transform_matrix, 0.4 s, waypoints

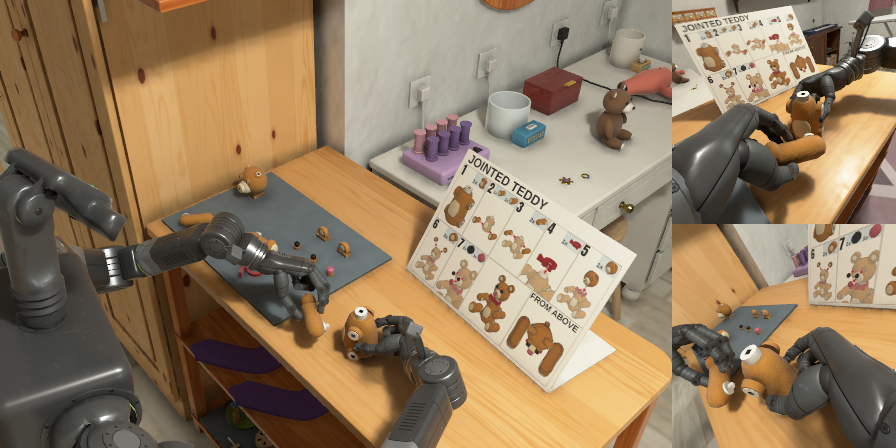R 548 18 46, -49 76 -42, 84 54 0, 30, tips 15 15 124, 15 75 125, 6 45 63, -10 43 56, -22 42 51. L 473 114 71, 8 -54 -84, -93 27 -26, 28, tips 15 -25 124, 24 -68 126, 6 -68 125, -11 -43 56, -22 -42 51. Base. Camera 27 -764 1028, 40 69 -61, 86 -51 -1
right matrix: -0.231 0.839 -0.493 0.548 0.354 0.544 0.761 0.018 0.906 0.001 -0.422 0.046; gripper: 0.030; thumb: 0.015 0.015 0.124; index: 0.015 0.075 0.125; middle: 0.006 0.045 0.063; ring: -0.010 0.043 0.056; little: -0.022 0.042 0.051
left matrix: -0.362 -0.929 0.078 0.473 -0.800 0.267 -0.537 0.114 0.478 -0.257 -0.840 0.071; gripper: 0.028; thumb: 0.015 -0.025 0.124; index: 0.024 -0.068 0.126; middle: 0.006 -0.068 0.125; ring: -0.011 -0.043 0.056; little: -0.022 -0.042 0.051
base: 0.000 0.000 0.000

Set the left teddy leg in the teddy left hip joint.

right matrix: -0.231 0.839 -0.493 0.548 0.355 0.544 0.760 0.018 0.906 0.001 -0.423 0.045; gripper: 0.015; thumb: 0.015 0.037 0.120; index: 0.018 0.053 0.120; little: -0.021 0.041 0.051
left matrix: -0.088 -0.965 0.248 0.455 -0.872 -0.045 -0.487 0.071 0.481 -0.259 -0.838 0.057; gripper: 0.013; thumb: 0.017 -0.044 0.119; index: 0.023 -0.059 0.124; middle: 0.006 -0.058 0.122; ring: -0.011 -0.044 0.055
